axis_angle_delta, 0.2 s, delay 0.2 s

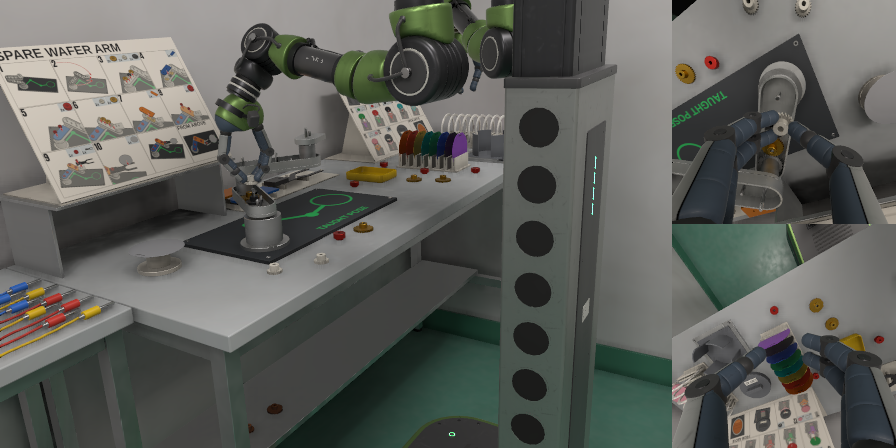R 261 -461 232, 0 0 -100, 36 93 0, 39, tips 0 -29 145, 12 28 146, -12 28 147. L 396 246 142, -3 -4 -100, 54 84 -5, 9, tips 0 12 145, 12 -14 147, -12 -14 147. Base. Camera -429 1112 403, 56 -77 -30, -82 -57 -6

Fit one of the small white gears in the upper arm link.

right position: 0.0 0.0 0.0; gripper: 3.9; thumb: 0.0 0.0 0.0; index: 0.0 0.0 0.0; middle: 0.0 0.0 0.0
left position: 0.4 -1.3 -1.6; rotation: -0.30 0.18 -0.94 2.4; gripper: 0.0; thumb: 0.0 -0.5 -0.2; index: 0.0 0.6 -0.2; middle: 0.0 0.3 -0.2
base: 0.0 0.0 0.0
